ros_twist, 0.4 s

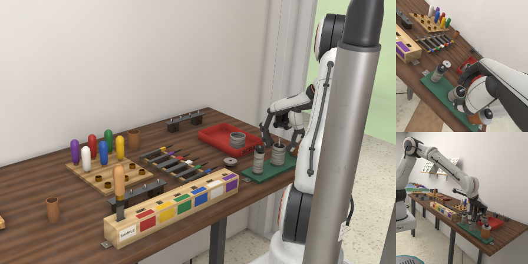R 466 -416 886, 3 2 -100, 97 24 3, 50, tips 21 31 176, 34 102 178, 9 102 178, -14 57 94, -31 55 84. Base. Camera -352 689 1512, 68 -62 -40, -66 -75 4

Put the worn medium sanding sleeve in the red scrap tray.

twist: {linear: {x: 0.000, y: 0.000, z: -0.016}, angular: {x: 0.00, y: 0.00, z: 0.00}}
gripper: {position: 0.050}
thumb: {thumb_x: 0.000, thumb_y: 0.000, thumb_z: 0.000}
index: {index_x: 0.000, index_y: 0.000, index_z: 0.000}
middle: {middle_x: 0.000, middle_y: 0.000, middle_z: 0.000}
ring: {ring_x: 0.000, ring_y: 0.000, ring_z: 0.000}
little: {little_x: 0.000, little_y: 0.000, little_z: 0.000}
cmd_vel: {linear: {x: 0.000, y: 0.000}, angular: {z: 0.000}}
